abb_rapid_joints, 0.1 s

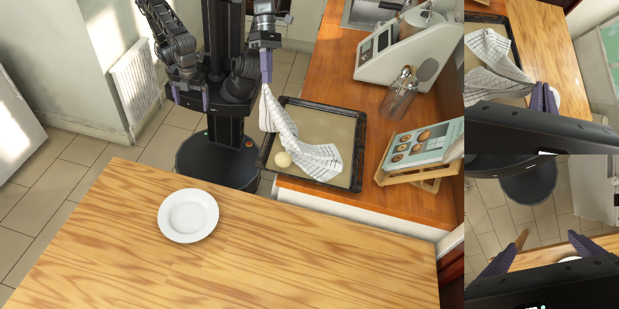R joints -47 21 -3 95 -14 79 49, 388 51 279, 0 0 -100, 0 100 0, 110. L joints 24 -29 22 100 -21 68 59, 416 348 487, 58 25 -78, 77 -47 42, 2. Torso joints 509. Camera 1251 499 1112, -61 -20 -77, -31 95 0
T_ROB_R: MoveAbsJ [-46.9,20.7,-2.7,94.9,-13.5,79.0,48.6], vmax, fine, tool0;
T_ROB_R: g_MoveTo 110.0;
T_ROB_L: MoveAbsJ [24.0,-29.4,22.2,100.0,-20.7,68.3,59.0], vmax, fine, tool0;
T_ROB_L: g_MoveTo 2.0;
Set_torso [509.2];

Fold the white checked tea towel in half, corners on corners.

T_ROB_R: MoveAbsJ [-46.9,20.8,-2.7,94.8,-13.5,79.1,48.6], vmax, fine, tool0;
T_ROB_L: MoveAbsJ [23.9,-28.8,22.2,99.9,-20.6,67.7,59.0], vmax, fine, tool0;
T_ROB_L: g_MoveTo 4.2;
